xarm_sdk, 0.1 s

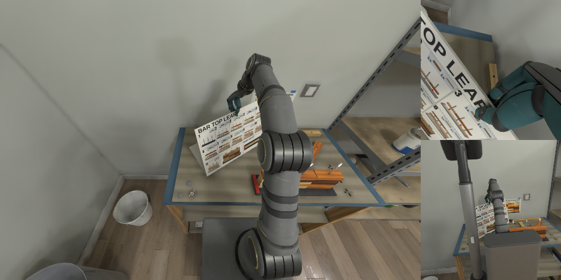R 538 46 332, -19 -19 -96, 69 67 -27, 0, tips 14 33 104, 17 43 104, 2 41 102. Base. Head 0 47. Camera 20 159 713, 68 0 -73, 0 -100 0
arm.set_servo_cartesian([538.3, 46.3, 332.5, -164.1, 0.2, 134.0])
arm.set_gripper_position(0)
arm.move_thumb(14.5, 32.6, 103.7)
arm.move_index(16.5, 42.7, 104.2)
arm.move_middle(2.1, 40.8, 102.2)
base.move(0.0, 0.0, 0.0)
head.move(0.0, 46.9)

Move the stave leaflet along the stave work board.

arm.set_servo_cartesian([517.1, 59.2, 333.1, -163.7, -0.1, 151.5])
arm.move_thumb(18.5, 59.5, 89.7)
arm.move_index(16.5, 27.0, 96.0)
arm.move_middle(3.8, 39.2, 102.4)
